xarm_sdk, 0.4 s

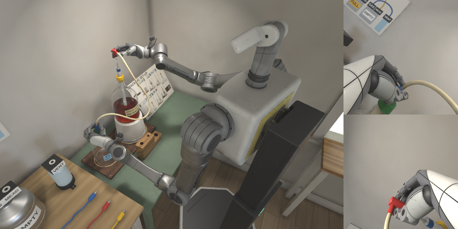R 737 156 614, 5 100 0, 100 -5 -2, 16, tips 16 34 134, 25 65 136, 7 66 135, -11 77 132. L 649 389 313, 90 -42 -7, -43 -87 -24, 8, tips 16 -39 136, 22 -61 131, 4 -65 130, -11 -97 131. Base. Camera -186 598 1107, 54 -49 -69, -67 -74 0
right.set_servo_cartesian([737.2, 156.0, 613.9, -79.6, -88.8, -13.4])
right.set_gripper_position(129)
right.move_thumb(15.8, 33.5, 133.7)
right.move_index(25.1, 65.0, 136.5)
right.move_middle(6.6, 65.9, 135.3)
right.move_ring(-11.2, 76.9, 132.4)
left.set_servo_cartesian([649.3, 389.5, 312.5, -106.7, -75.7, -98.9])
left.set_gripper_position(69)
left.move_thumb(16.5, -38.9, 135.7)
left.move_index(22.4, -61.5, 131.4)
left.move_middle(3.6, -65.5, 130.3)
left.move_ring(-11.5, -96.8, 131.1)
base.move(0.0, 0.0, 0.0)

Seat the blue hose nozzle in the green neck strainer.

right.set_servo_cartesian([737.3, 156.9, 613.7, -79.8, -88.7, -13.1])
right.set_gripper_position(9)
right.move_thumb(19.7, 55.2, 126.6)
right.move_index(23.2, 51.9, 132.1)
right.move_middle(5.8, 58.4, 132.2)
left.set_servo_cartesian([655.5, 396.4, 312.7, -138.7, -78.4, -67.7])
left.set_gripper_position(0)
left.move_thumb(24.5, -79.5, 116.4)
left.move_index(21.6, -43.2, 122.5)
left.move_middle(5.5, -48.6, 121.3)
left.move_ring(-11.5, -97.2, 131.1)
